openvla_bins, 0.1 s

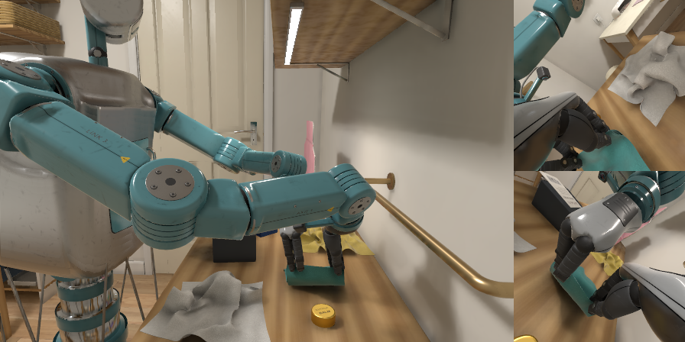R 167 199 645, 15 97 21, 6 -22 97, 0, tips 14 38 126, 21 50 126, 4 50 126. L 80 198 650, 14 98 15, 6 -16 99, 0, tips 14 -34 125, 21 -48 125, 4 -50 126. Base. Camera 378, 0 -98 -19

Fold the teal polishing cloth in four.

127 133 125 128 128 128 0 128 128 128 128 128 128 128 128 128 127 133 124 128 128 128 0 128 128 128 128 128 128 128 128 128 128 128 128
